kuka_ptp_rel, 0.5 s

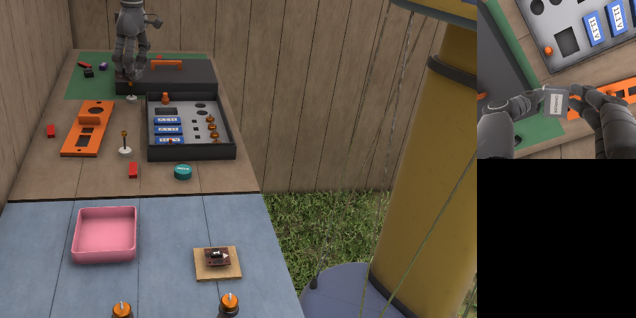R joints 83 73 -111 101 -63 -8 76, 602 -599 919, 0 -1 -100, 75 66 -1, 43, tips 0 -33 176, 15 33 178, -15 33 178. Torso joints 914. Base. Camera 1038 614 1412, -48 -71 -52, -85 52 7

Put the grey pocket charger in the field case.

PTP_REL {A1 -1.53, A2 -1.02, A3 -2.80, A4 11.55, A5 1.66, A6 -7.26, A7 -12.94}
GRIP(28.7)
SET_torso({t1 -2.2})
